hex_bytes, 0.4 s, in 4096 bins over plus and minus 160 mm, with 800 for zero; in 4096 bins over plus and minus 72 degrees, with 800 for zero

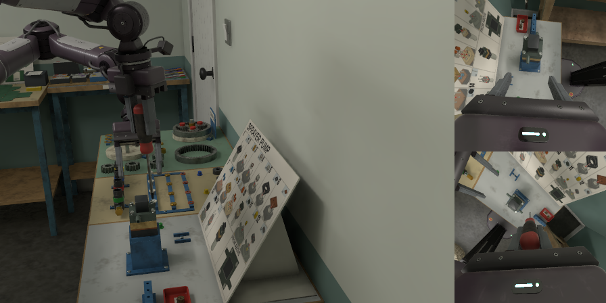R -177 302 1021, 5 100 1, 83 -4 -55, 29. L -221 458 1185, 10 82 -57, -98 0 -18, 78. Base. Camera 646, -1 33 94, 100 3 0

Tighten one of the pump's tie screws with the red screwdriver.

AFD5838948337CC686FFC7F78037F9800800800497800800800
